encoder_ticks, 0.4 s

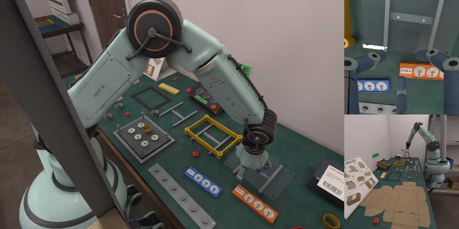R joints 45 32 101 28 36 47, 382 -349 89, 19 4 -98, -38 -92 -11, 55, tips 0 -36 146, 31 18 146, -31 18 147. Torso joints 227. Base. Camera -64 -493 694, 48 59 -65, 76 -65 -4
2560,2412,3201,2367,2463,2580,55,0,-36,146,31,18,146,-31,18,147,227,0,0,2048

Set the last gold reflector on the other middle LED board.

2616,2483,3101,2461,2458,2794,55,0,-36,146,31,18,146,-31,18,146,227,0,0,2048
